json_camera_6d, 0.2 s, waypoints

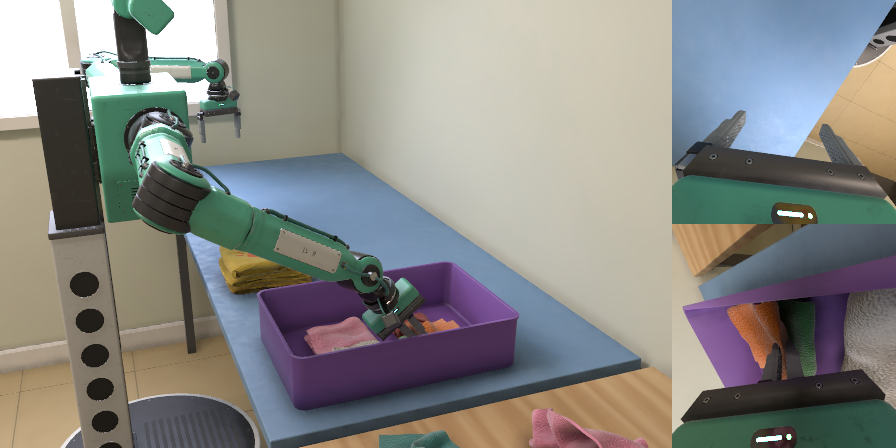R 167 223 1381, 61 65 46, -72 69 -1, 8. L -373 -283 2280, 1 94 34, -84 20 -51, 110. Base. Camera 740, -2 -94 -34
{"right": {"position": [0.167, 0.223, 1.381], "rotation": [0.321, 0.324, -0.890, -0.725, 0.689, -0.011], "gripper": 0.008}, "left": {"position": [-0.373, -0.283, 2.280], "rotation": [0.547, 0.280, -0.789, -0.837, 0.198, -0.510], "gripper": 0.110}, "base": [0.000, 0.000, 0.000]}

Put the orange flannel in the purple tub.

{"right": {"position": [0.167, 0.221, 1.380], "rotation": [0.321, 0.325, -0.890, -0.724, 0.689, -0.010], "gripper": 0.020}, "left": {"position": [-0.373, -0.283, 2.280], "rotation": [0.547, 0.279, -0.789, -0.837, 0.197, -0.510], "gripper": 0.110}, "base": [0.000, 0.000, 0.000]}
